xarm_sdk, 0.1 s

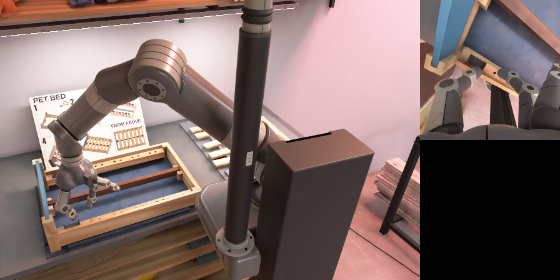R 336 490 110, -2 3 -100, 58 -81 -4, 34, tips 0 -30 177, 30 125 157, 0 27 178, -30 124 157. Base. Camera -590 443 919, 78 -32 -54, -36 -93 3
arm.set_servo_cartesian([336.2, 490.4, 109.6, -177.8, 0.0, 35.5])
arm.set_gripper_position(187)
arm.move_thumb(0.0, -30.1, 177.0)
arm.move_index(30.3, 124.6, 157.1)
arm.move_middle(0.0, 26.8, 178.0)
arm.move_ring(-30.3, 124.3, 156.7)
base.move(0.0, 0.0, 0.0)

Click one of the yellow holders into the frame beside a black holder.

arm.set_servo_cartesian([341.6, 459.6, 117.5, -178.3, -0.2, 34.2])
arm.set_gripper_position(186)
arm.move_thumb(0.0, -29.8, 176.3)
arm.move_index(30.3, 124.9, 156.9)
arm.move_middle(0.0, 27.2, 178.5)
arm.move_ring(-30.3, 124.1, 156.9)
base.move(0.1, 0.0, 0.0)
